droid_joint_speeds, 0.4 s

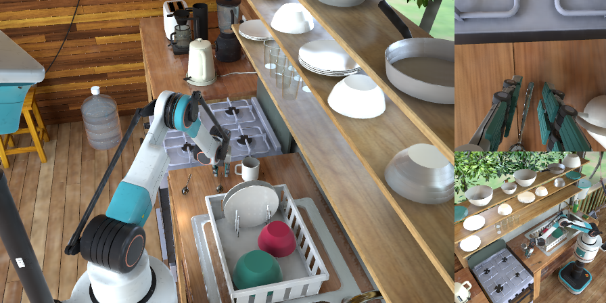R joints 35 65 145 6 73 -20, 682 -423 36, 30 -9 -95, -28 -96 0, 32. Torso joints 316. Camera -783 -116 1334, 76 -17 -62, -22 -98 0

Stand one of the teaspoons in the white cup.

[0.00, 0.05, 0.03, 0.00, 0.00, 0.00, 0.74, 0.000]
